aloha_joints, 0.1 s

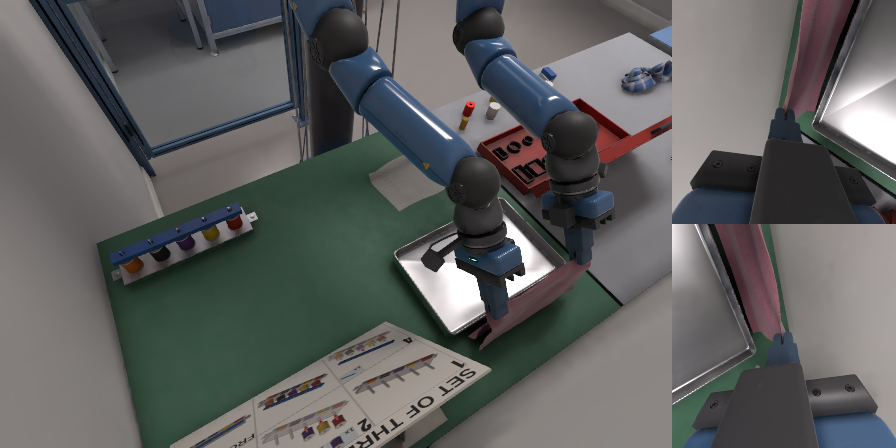R joints -22 40 46 -8 -45 -78, 761 32 965, 64 15 -75, 73 17 66, 2. L joints -2 22 77 -12 -59 -72, 714 232 964, 64 15 -75, -73 -17 -66, 2. Torso joints 780. Base. Camera 869 -288 1530, -50 16 -85, 28 96 2
[-0.038, 0.382, 1.339, -0.209, -1.023, -1.257, 0.02, -0.379, 0.704, 0.799, -0.136, -0.789, -1.362, 0.02, 0.780, 0.000, 0.000, 0.000]

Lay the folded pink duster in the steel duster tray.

[-0.051, 0.317, 1.413, -0.192, -1.103, -1.256, 0.04, -0.385, 0.604, 0.950, -0.120, -0.903, -1.373, 0.02, 0.780, 0.000, 0.000, 0.000]
